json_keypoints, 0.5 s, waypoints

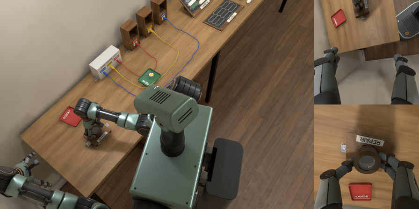R 544 -218 55, 0 0 -100, 14 99 0, 49, tips 0 -33 145, 12 34 146, -12 33 146. L 616 99 252, 3 -43 -90, -77 57 -30, 126, tips 0 75 145, 12 -74 147, -12 -74 147. Base. Camera -25 295 1368, 19 -49 -85, -96 -28 -5
{"right": {"points": [543.4, -217.0, 174.6, 538.9, -252.0, 54.7, 548.6, -183.3, 54.4], "thumb": [0.0, -33.3, 145.1], "index": [11.5, 33.7, 146.4], "middle": [-11.5, 32.8, 146.3]}, "left": {"points": [612.3, 150.6, 360.2, 559.9, 140.4, 230.3, 671.7, 57.0, 273.9], "thumb": [0.0, 75.2, 145.4], "index": [11.5, -74.1, 146.5], "middle": [-11.5, -74.1, 146.5]}, "base": [0.0, 0.0, 0.000]}

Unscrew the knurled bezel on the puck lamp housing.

{"right": {"points": [542.6, -216.0, 175.5, 564.8, -233.7, 55.8, 522.0, -199.5, 55.3], "thumb": [0.0, -9.5, 137.7], "index": [11.5, 13.2, 141.4], "middle": [-11.5, 14.5, 142.0]}, "left": {"points": [611.7, 150.8, 360.4, 559.4, 140.5, 230.4, 671.2, 57.2, 274.2]}, "base": [-0.1, 0.0, 0.000]}
